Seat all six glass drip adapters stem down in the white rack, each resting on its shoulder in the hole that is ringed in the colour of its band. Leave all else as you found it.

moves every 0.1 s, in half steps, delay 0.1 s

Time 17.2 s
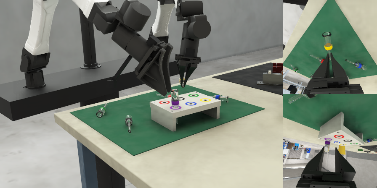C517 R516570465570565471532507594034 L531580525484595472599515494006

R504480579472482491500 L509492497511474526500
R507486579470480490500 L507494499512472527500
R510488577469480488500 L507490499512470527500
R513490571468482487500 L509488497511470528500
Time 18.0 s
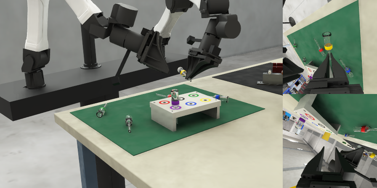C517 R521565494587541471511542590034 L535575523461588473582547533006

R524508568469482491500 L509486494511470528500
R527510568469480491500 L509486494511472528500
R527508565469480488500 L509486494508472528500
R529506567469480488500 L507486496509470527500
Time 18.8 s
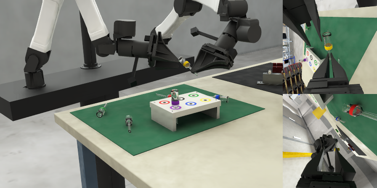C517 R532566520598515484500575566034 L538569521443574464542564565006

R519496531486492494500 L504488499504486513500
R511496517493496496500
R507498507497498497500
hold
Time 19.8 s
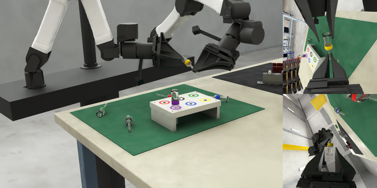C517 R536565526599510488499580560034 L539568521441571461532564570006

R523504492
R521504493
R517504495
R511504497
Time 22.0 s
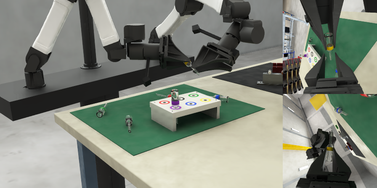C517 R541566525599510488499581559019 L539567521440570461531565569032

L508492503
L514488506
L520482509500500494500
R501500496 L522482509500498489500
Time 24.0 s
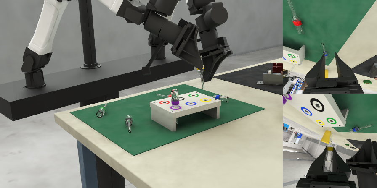C517 R543562484578556473515526596019 L550575518526590464554517582032

R498494441530522510500 L501496496497498491500
R499498450525518509500
R499504467518512505500 L500500500
R502508482508508500500
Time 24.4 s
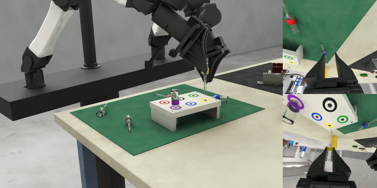C517 R543561472569568475528507596019 L551576518534587465554513583032

R502510493
R500518497
hold
hold
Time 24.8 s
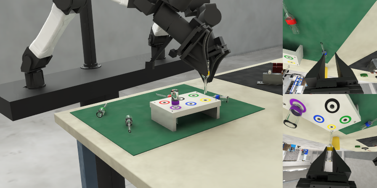C517 R543562470568568475531504595019 L551576517534587464554513583032

hold
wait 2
R501510496
R501514496
R501516499
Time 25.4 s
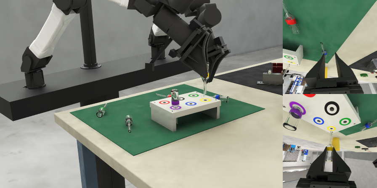C517 R543563470568569475531504595019 L551576517534587464554513583032

R501518499
R499522496
R499524499
R499526499
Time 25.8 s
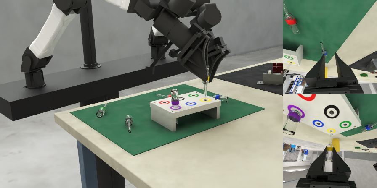C517 R543565470568568475531504595019 L551576517534587464554513583032

R499526499
R500522500
R499516499
hold
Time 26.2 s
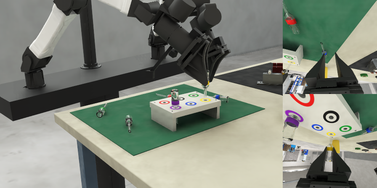C517 R543568470568569475531504595019 L551576517534587464554513583032

R500510500
hold
hold
R499512499
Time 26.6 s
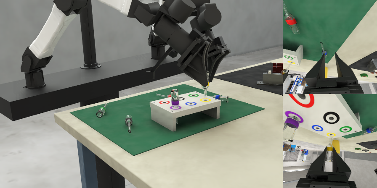C517 R543568470568569475531504595019 L551576517534587464554513583032

R499520499
R499530499
R500536500
R499538499
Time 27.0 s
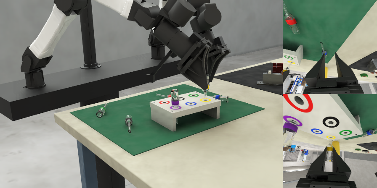C517 R543571470568569475531504595019 L551576517534587464554513583032

R499536499
R500530500
R497524497
hold
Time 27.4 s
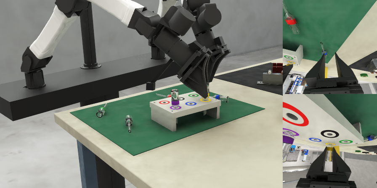C517 R543577470569568475531504595019 L551576517534587464554513583032

R496514499
hold
hold
R497516500501500501515
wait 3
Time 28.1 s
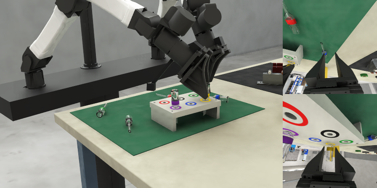C517 R543577470569568475531504595034 L551576517534587464554513583032

hold
hold
R490508504 L494502494501500499500
R483498505 L490508487
R472476505 L485514476
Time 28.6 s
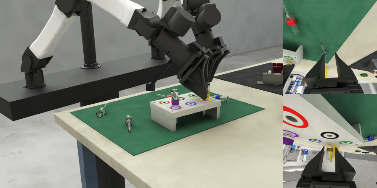C517 R542577470568569475531504595034 L550576517534587465554512583032

R465454509 L481518471501500501500
R449440505503502500500 L482516473
R435442496506504500500 L486512480
R424454490510504502500
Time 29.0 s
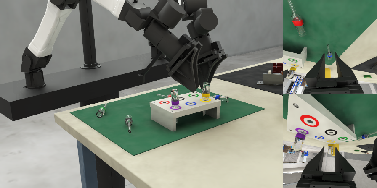C517 R535572472567570476531503595034 L547578512533588465554513583032

R418466490513504504500 L496504496
R432478493511504506500
R452486496507504504500
R475492500 L500504500501500499500
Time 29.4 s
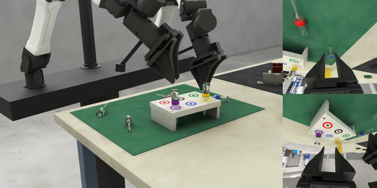C517 R520564469565573478535497594034 L546579511533588465554513583032

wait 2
L497504500
hold
L500510500
L503518500
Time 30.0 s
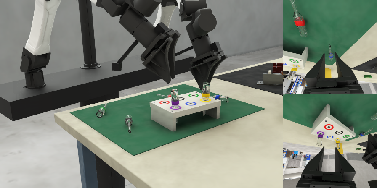C517 R519564469564573478536497593034 L546579511534587465554512583032

L503526497
L503532497
L506534497
L506532500
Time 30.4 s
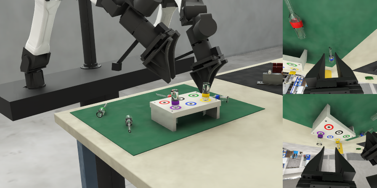C517 R519564469564573478536497593034 L547583510534587465554512583032

L506524500
L504518501
L501512501501500501500
hold
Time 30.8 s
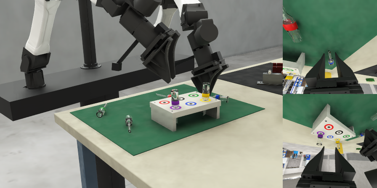C517 R519564469564573478536497593034 L548586510534587465554512583032

hold
L501508501501500501474
hold
hold
hold
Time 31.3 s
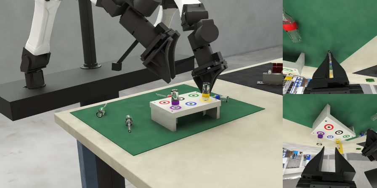C517 R519564469564573478536497593034 L548586510534587465554512583006

hold
L500508500501500501497
hold
hold
R494494503504500501510 L497494500500500500505
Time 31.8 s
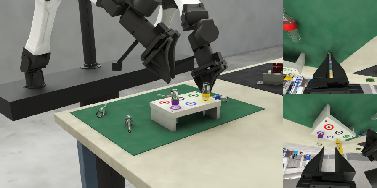C517 R519564469564573478536497593034 L548586510534588465554512583005

R489492505508502503500 L492482500
R483486511511506503500 L484466498496504496500
R476484515515510504500 L469452491490508493500
R471482517518510507500 L449448485485514487500
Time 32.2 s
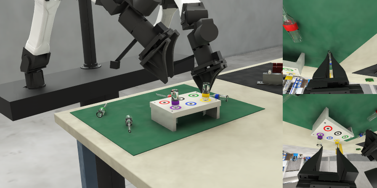C517 R516563470562576480537493592044 L547584510534587465555511583006

R469478519521512507500 L435454479480520483500
R467476521521512507500 L427462476481522480500
R467476521521512507500 L427470476481522480500
R467478521522512509500 L427472476479522478500
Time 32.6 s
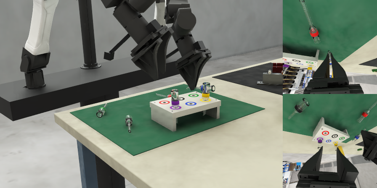C517 R511561473557581486544484588044 L536577507537581454564514575006

R466478519522512509500 L425470478479524478500
R466476519521512507500 L424466476478524480500
R467478521521512507500 L423466475478524480500
R467480521521512507500 L424466476478522480500
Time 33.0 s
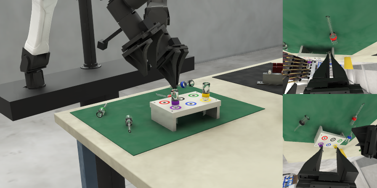C517 R503558478549587496554474580044 L520572502539566436579512561006

R470482521521512507500 L424468476479522478500
R470486521522512509500 L424472479479522478500
R473490521521512510500 L424474479479524478500
R474498519521512510500 L425478480481522480500
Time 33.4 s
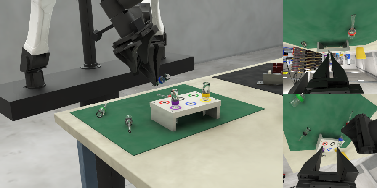C517 R497555482543590505562466571044 L504567497537552423588507546006

R479506518521510510500 L431482481483520483500
R484510515518508507500 L448490486489514486500
R490508510510506504500 L466498494493510490500
R494504506506504503500 L480502497
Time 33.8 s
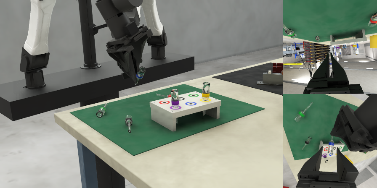C517 R492555486538591515569462562044 L491563494531538413594500534006

L493502498497502497500
hold
hold
L499502499
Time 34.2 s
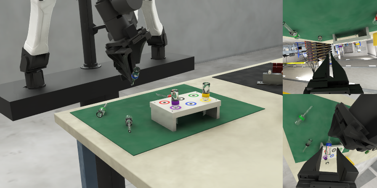C517 R492556487537592516570462560044 L489563493530536411595498531006

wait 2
R499504499
R501510499504502499500
R503520500
R506526500504502499500
R507528502
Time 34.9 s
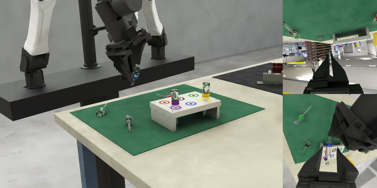C517 R492557487538591517570460559044 L489563493530536411595498531006

R508526503
R506520503501500501500
R506514506
R504510504
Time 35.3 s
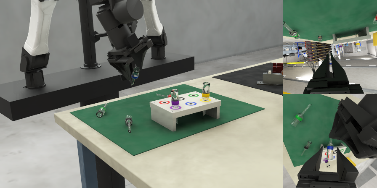C517 R493561487538591517570460559044 L489563493530536411595498531006

R503506503
hold
hold
R501506501501500501471
hold
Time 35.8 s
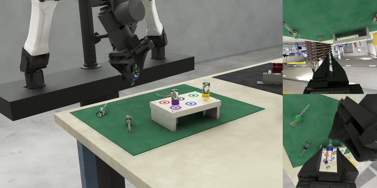C517 R494562487538591518570460559044 L489563493530536411595498531006

R501504501
hold
hold
R501502501500500500494
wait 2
L499502499500500500526
hold
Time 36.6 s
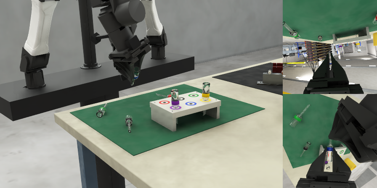C517 R494562487538591518570459559019 L489563493530536411595498531006

hold
L499502499
hold
hold
R507500496494502500500 L496494507
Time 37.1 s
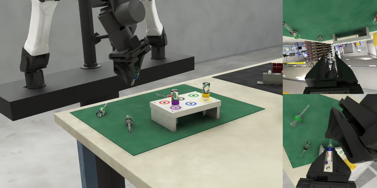C517 R494562487538591518570459559019 L489563493530536411595498531032

R517498489487502498500 L496488515499500501500
R530494482477504497500 L502478528501502507500
R541490474470504495500 L511470534505504511500
R551490467466506494500 L519468531510508519500
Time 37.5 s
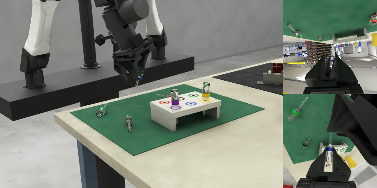C517 R498563485538592508571465561019 L490561497528538412595500531032

R556492463463506494500 L536472526514510526500
R556494463462508495500 L549480525519512529500
R557498464462508495500 L552482525521512530500
R557500464462508495500 L551484526522514531500
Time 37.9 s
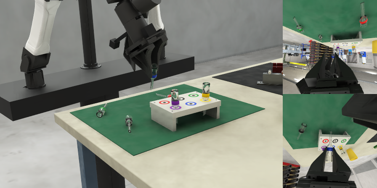C517 R508562478541590483573479565019 L497556502514550414596514524032

R557498464463506494500 L548480526522514531500
R557496464463506494500 L546478525522514531500
R559494466462506495500 L548478523522514531500
R559492466462506495500 L549480525522512531500
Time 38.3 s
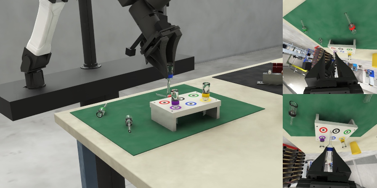C517 R519561471543581460575493565019 L506554507493564423593531518032

R560490467463506494500 L549484525522512531500
R550494471468506495500 L549490525524514530500
R538500479475504497500 L548492526525514531500
R524510488484502498500 L545488526524512530500
